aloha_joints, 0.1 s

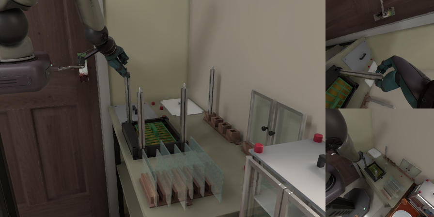R joints 41 43 49 137 -40 -20 -72, 422 138 244, 60 3 -80, -3 100 2, 14, tips 13 32 124, 24 61 125, 6 61 125, -10 43 56, -22 42 51. Torso joints 839. Base. Camera 245 -941 506, 27 90 -35, 96 -29 -1
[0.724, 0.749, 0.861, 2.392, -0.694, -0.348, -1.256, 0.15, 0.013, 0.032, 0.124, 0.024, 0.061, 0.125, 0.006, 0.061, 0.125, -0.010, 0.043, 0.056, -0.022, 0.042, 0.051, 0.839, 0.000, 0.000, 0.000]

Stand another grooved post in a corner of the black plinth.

[0.902, 0.916, 1.071, 2.295, -0.798, -0.024, -1.124, 0.00, 0.012, 0.040, 0.122, 0.023, 0.058, 0.124, 0.006, 0.056, 0.123, -0.010, 0.043, 0.056, -0.022, 0.042, 0.051, 0.838, 0.000, 0.000, 0.000]
